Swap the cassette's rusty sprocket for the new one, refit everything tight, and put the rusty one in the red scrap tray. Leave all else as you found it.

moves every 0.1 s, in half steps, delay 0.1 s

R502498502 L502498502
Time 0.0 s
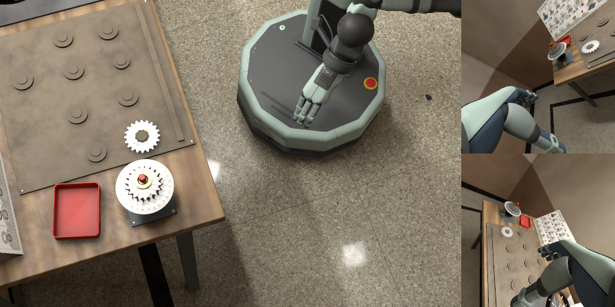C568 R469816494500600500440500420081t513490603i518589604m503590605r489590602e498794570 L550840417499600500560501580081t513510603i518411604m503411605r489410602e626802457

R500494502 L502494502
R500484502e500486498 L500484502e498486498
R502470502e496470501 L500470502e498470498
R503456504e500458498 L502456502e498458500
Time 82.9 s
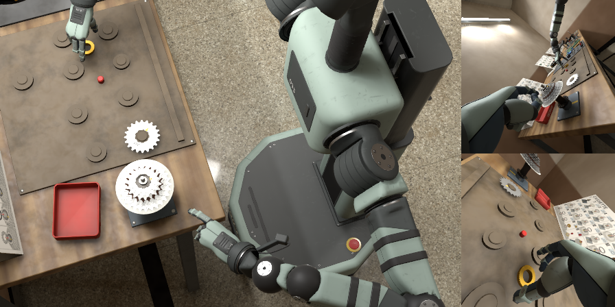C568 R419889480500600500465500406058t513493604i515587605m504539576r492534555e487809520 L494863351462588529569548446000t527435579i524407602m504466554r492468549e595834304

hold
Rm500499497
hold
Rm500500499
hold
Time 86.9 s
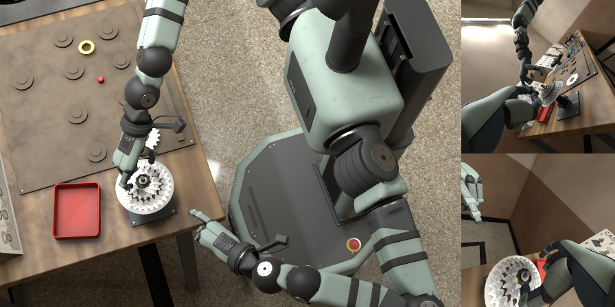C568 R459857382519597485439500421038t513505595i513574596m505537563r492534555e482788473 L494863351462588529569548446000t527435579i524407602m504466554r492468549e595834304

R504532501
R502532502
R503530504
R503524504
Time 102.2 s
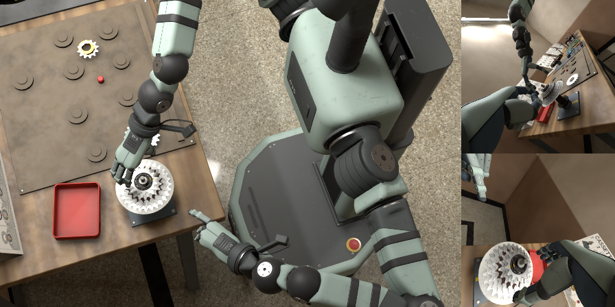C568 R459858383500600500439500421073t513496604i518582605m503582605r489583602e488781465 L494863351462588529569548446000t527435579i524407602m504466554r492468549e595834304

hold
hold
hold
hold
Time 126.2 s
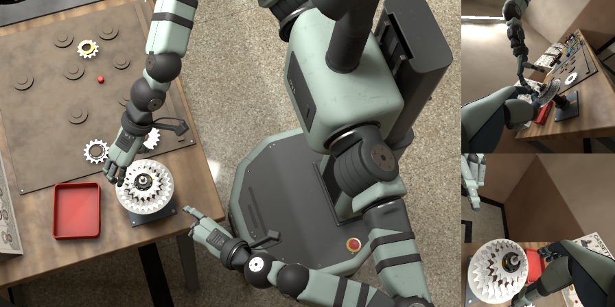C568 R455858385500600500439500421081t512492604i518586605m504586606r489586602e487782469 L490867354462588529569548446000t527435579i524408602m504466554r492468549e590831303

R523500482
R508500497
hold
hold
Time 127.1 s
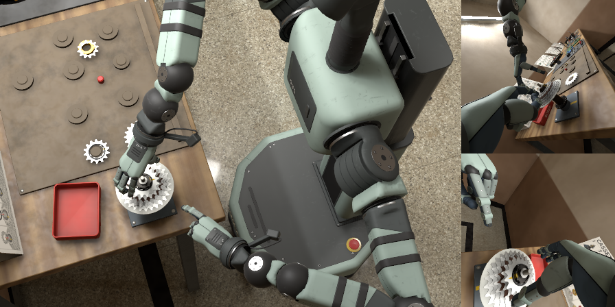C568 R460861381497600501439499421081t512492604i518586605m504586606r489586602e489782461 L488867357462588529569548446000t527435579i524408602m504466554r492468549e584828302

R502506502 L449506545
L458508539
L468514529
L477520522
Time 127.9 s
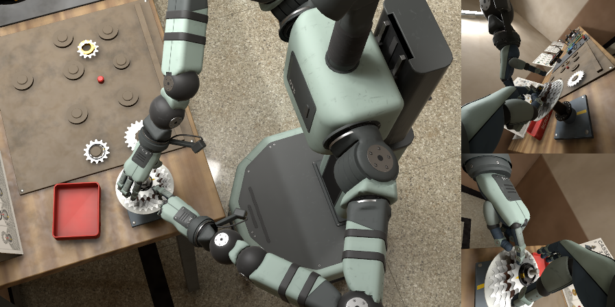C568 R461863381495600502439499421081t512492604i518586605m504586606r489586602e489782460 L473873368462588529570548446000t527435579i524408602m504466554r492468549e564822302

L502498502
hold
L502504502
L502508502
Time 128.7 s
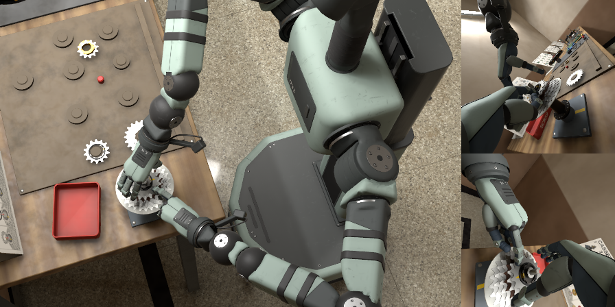C568 R461863381495600502439499421081t512492604i518586605m504586606r489586602e489782460 L473875368462587530569548446000t527435579i524407601m504466554r492468549e564823302

L500512502i500502501
L501496504
hold
Li500505502
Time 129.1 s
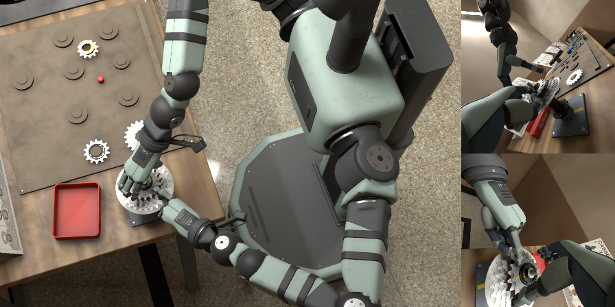C568 R461863381495600502439499421081t512492604i518586605m504586606r489586602e489782460 L474875367461587530569549447000t527435579i524405601m504466554r492468549e564823302

hold
Li500504502
hold
R500504502 L500502502
R500518502
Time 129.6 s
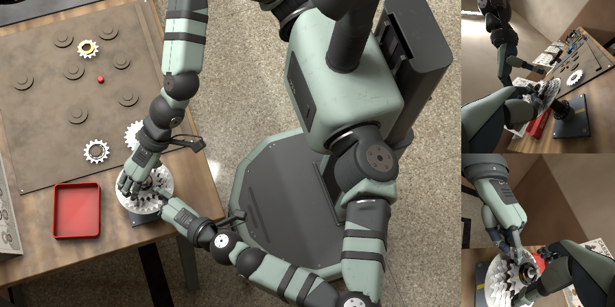C568 R461863381495600502439499421081t512492604i518586605m504586606r489586602e489782460 L473875368462587530569549447000t527435579i524407602m504466554r492468549e564823302

R501526504 Li500504501
R503524504
R502514502
R500506502
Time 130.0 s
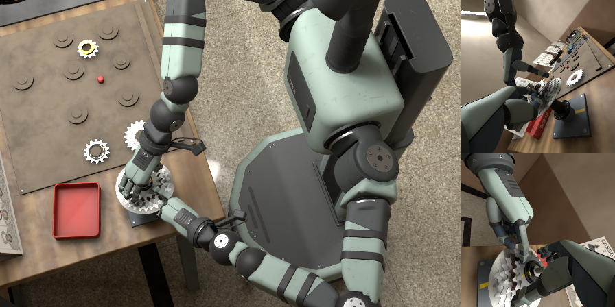C568 R461868381495600502439499421081t512492604i518586605m504586606r489586602e487784459 L473875368461587530569549447000t527435579i524407602m504466554r492468549e564823302

hold
hold
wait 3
R501496504
hold
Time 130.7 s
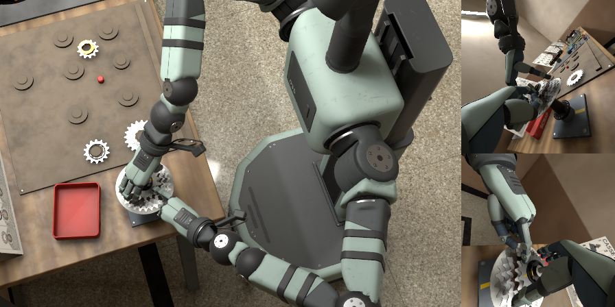C568 R461868381495600502439499421081t512492604i518586605m504586606r489586602e487784459 L473875368461587530569549447000t527435579i524407602m504466554r492468549e564823302

hold
Li499504501
hold
Rt500504500i500499500m500498500r500498500
Rt500506500i500497500m500496500r500496500
Ri500497500r500496500 Li500505502
Rt500505500i500496500m500496500r500495500
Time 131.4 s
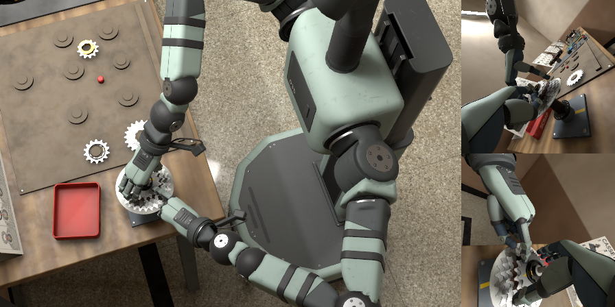C568 R460868381495600502439499421073t513497604i518583606m504583606r489584602e487784459 L473875368462587530569549447000t527435579i524408602m504466554r492468549e564823302

Rt500505500i500496500m500496500r500495500
Rt500506500i500496500m500496500r500495500
Rt500506500i500496500m500495500r500495500
Rt500502500i500496500m500501500r500495500 Li499504502
Rt500503500i501500500m499500500r500497500
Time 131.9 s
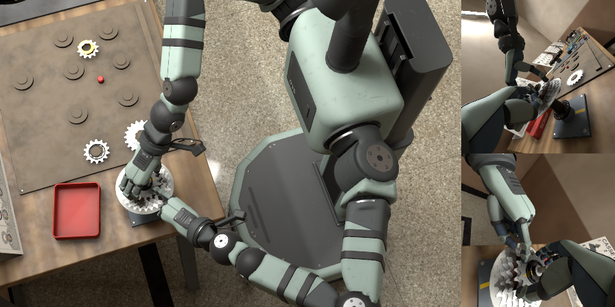C568 R460868381495600502439499421064t513502604i518578605m504580606r489575602e487784459 L473875368461587530569549447000t527435579i524407602m504466554r492468549e564823302

Rt500507500i500498500m500499499
Rm500498500
Rt500507500i499497500
Rm500497500 Li500504501
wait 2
L502500502
L502496502
L502492502
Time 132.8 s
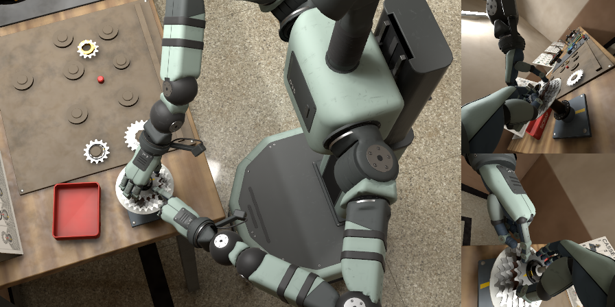C568 R461868381495600502439499421063t513503604i517578605m503579605r489576602e487784459 L473874368462587530569548447000t527435579i524408602m504466554r492468549e564822302

L502490502
L504490501i500502500
L510490496i500499499
L524486484i500497499
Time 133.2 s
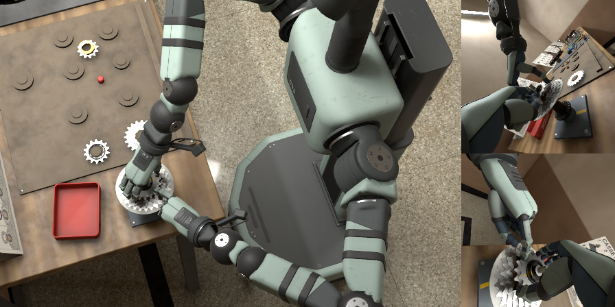C568 R460868381495600502439499421063t513503604i517578605m503579605r489576602e487784459 L474873367462588529569548446000t527435579i524412603m504466554r492468549e565822302

L540484471
L554480461i500498500
L560480458i500499500
L555482465
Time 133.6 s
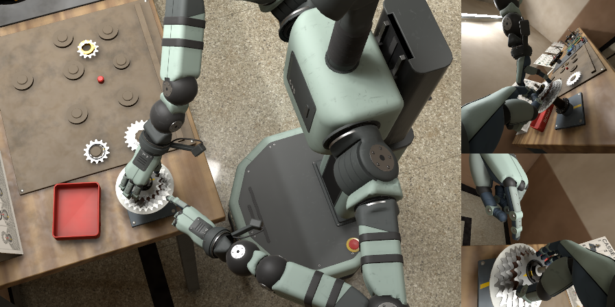C568 R461868381495600502439499421062t513503604i517578605m503579605r489576602e487784459 L485869359462588529569548447000t527435579i524408602m504466554r492468549e583827301

Rt499507500m500498500r501499500 L542484473
L522492486
L506496497
hold
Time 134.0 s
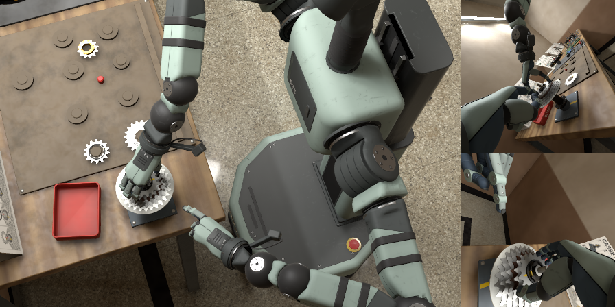C568 R461868381495600502439499421062t513504604i517578605m503579605r490576602e487784459 L490867355462588529569548446000t527435579i524408602m504466554r492468549e591831303

hold
R500498502495500495500
R500496502492500491500
R501494504492500491500
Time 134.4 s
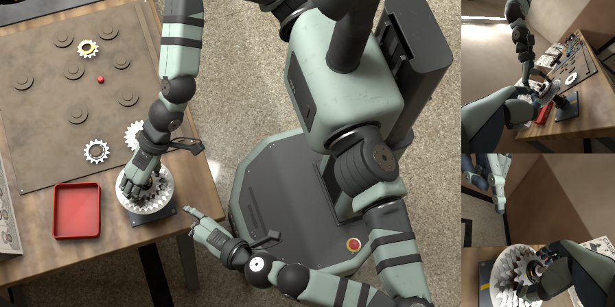C568 R461868381499600500439499421062t512504604i517578605m503579605r490576602e486785461 L490867355462588529569548446000t527435579i524408602m504466554r492468549e590831303

R501494504492500491500
hold
R500498502498500498500
Ri501496500
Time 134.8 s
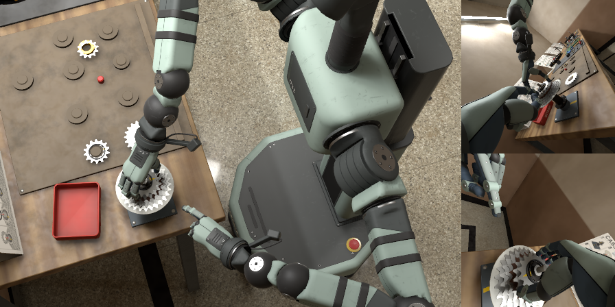C568 R461867381503600496439499421062t512504604i517578605m503579605r490575602e485786463 L490867355462588529569548446000t527435579i524408602m504466554r492468549e590831303

hold
hold
R500496502497500494500
R501494504492500491500
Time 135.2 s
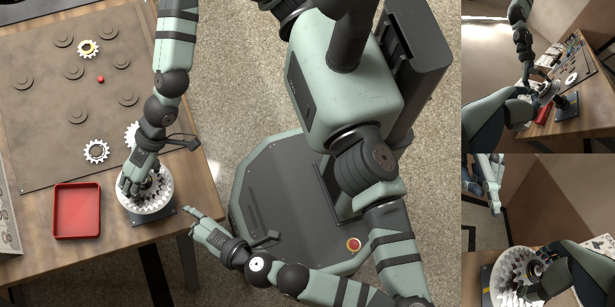C568 R461867381503600496439499421061t512504604i518578605m503578605r490575602e485786464 L490867355462588529569548446000t527435579i524408602m504466554r492468549e590831303

R501494504490500489500
R501498504492500491500t501507500i499496501m500497500
R501498504497500494500t501505500i499495501m500496500
hold
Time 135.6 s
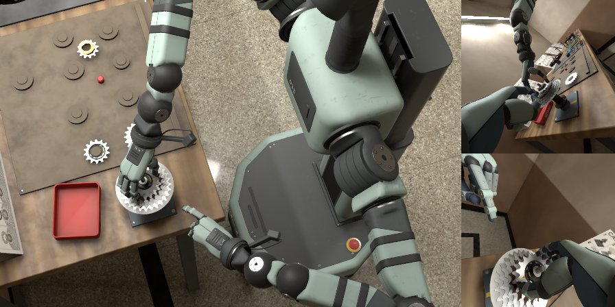C568 R460867381511599490439499421053t513510604i518576605m503575605r490575602e482788467 L490867355462588529569548446000t527435579i524408602m504466554r492468549e590831303

Rt500505500
R503498504
Rt500503500i500498500
R500498502t500501500i500499500m500501500
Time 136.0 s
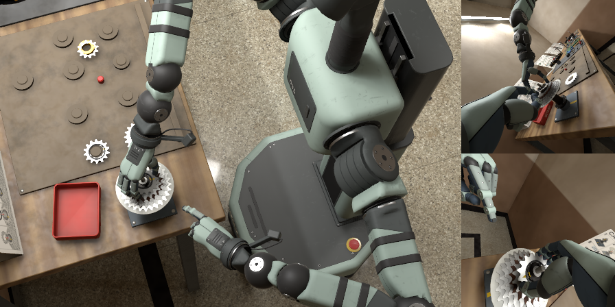C568 R461866381511599490439499421049t513513604i518574606m503574605r490575602e482788468 L490867354462588529569548446000t527435579i524408602m504466554r492468549e590831303

Rt500497500i500501500
Rt500496500i500502500m500502500r500501500
Rt500496500i500503500m500502500r500502500
Rt500497500m500502500
Rt500493500i500505500m500504500r500505500
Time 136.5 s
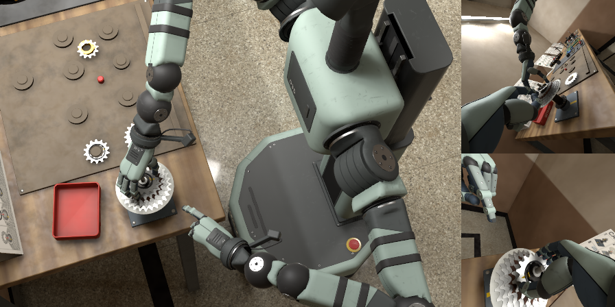C568 R460867381511599490438499421056t513508604i518577606m503576605r490576602e482788467 L490867355462588529569548446000t527435579i524408602m504466554r492468549e590831303

Rt500489500i500508500m500507500r500507500
Rt500487500i500508499m500510500r500509500
Rt500489500i500508498m500508500r500508500
Ri499503499m500504500r500504500
hold
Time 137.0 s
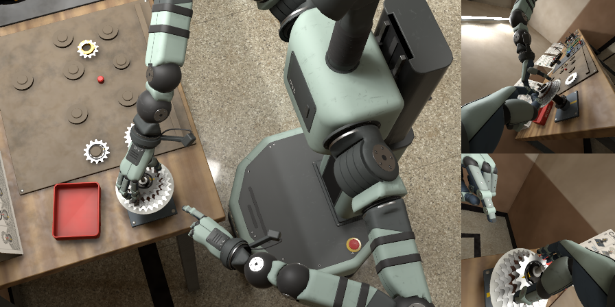C568 R460867381511599490438499421079t512494604i518585606m503586605r490586602e482788467 L490867355462588529569548446000t527435579i524408602m504466554r492468549e590831303

Ri500501500
Ri500499500
hold
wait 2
R501488504500494500500
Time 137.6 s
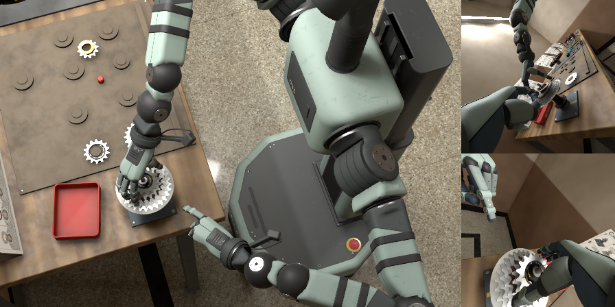C568 R460867381511599490439499421081t512493604i518586605m503586605r490587602e482788467 L490867355462588529569548446000t527435579i524408602m504466554r492468549e590831303

R501478506498486502500
R503482506497472507500
R503492506497456509500
R501498506498446511500
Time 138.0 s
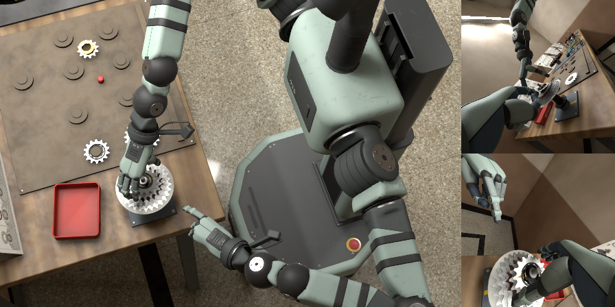C568 R461863381509599491452497412081t512493604i518586605m503586605r490587602e483787470 L490867355462588529569548446000t527435579i524408602m504466554r492468549e590831303

R501498506498442511500
R501498506498440511500
R503496504498440512500
R503498506498440512500
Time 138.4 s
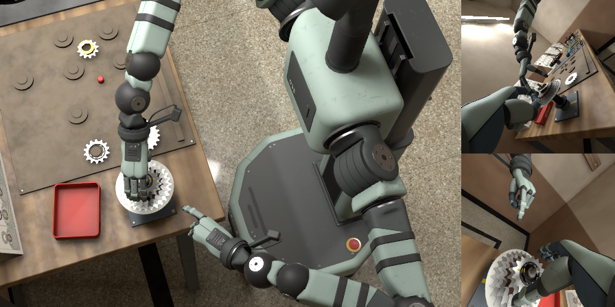C568 R460863382504600493501493400081t512493604i518586605m503586605r490587602e480790472 L490867355462588529569548446000t527435579i524408602m504466554r492468549e591831303

R503498506498440511500
R501498506498440511500
R501498506496440511500
R501498508498444511500
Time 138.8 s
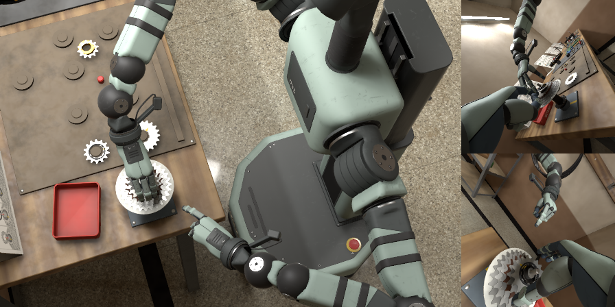C568 R460863383499600492540493409081t512493604i518586605m503586605r490587602e480792469 L490867355462588529569548446000t527435579i524408602m504466554r492468549e591831303

R503498506498448511500
R503498506497460509500
R503498506499472506500
R503498504500486502500
